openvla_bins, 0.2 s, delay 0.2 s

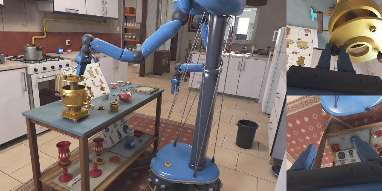R 288 -36 1936, -9 94 33, -52 23 -82, 94. L -408 -145 1373, -35 83 43, -49 23 -84, 20. Base. Camera 1330, 5 -95 -30

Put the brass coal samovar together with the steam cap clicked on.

128 128 128 128 128 128 255 128 130 129 129 127 127 26 128 128 128
